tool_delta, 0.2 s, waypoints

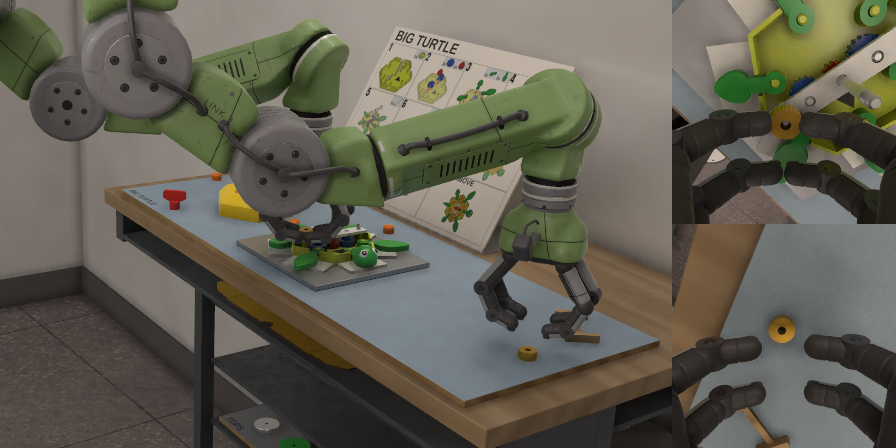R 248 486 1122, 0 100 0, -90 0 44, 27, tips 18 -21 130, 18 21 131, -18 22 131, -18 -21 131. L -19 480 1366, 0 100 0, 100 0 -6, 15, tips 19 16 130, 18 -15 130, -18 -8 127, -18 8 127. Base. Camera 522, 2 31 95, 100 -5 0

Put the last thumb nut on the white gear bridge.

R500500500t500500500i500500500m500500500r500501500 L502492500500500559485t500491496i500513493m500506497r500494498 B500500500
